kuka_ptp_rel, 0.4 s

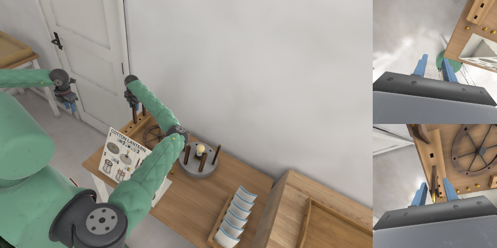R joints 74 -2 -83 67 72 -90 70, 817 274 957, 0 0 -100, -3 -100 0, 40. L joints 97 89 -100 135 -92 88 50, 503 456 1081, 0 0 -100, 7 -100 0, 36. Torso joints 768. Base. Camera 2 -463 1981, 63 26 -73, 49 -86 11

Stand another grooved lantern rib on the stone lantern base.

R: PTP_REL {A1 0.03, A2 -0.09, A3 -0.02, A4 -0.18, A5 0.06, A6 -0.07, A7 -0.09}
R: GRIP(0.0)
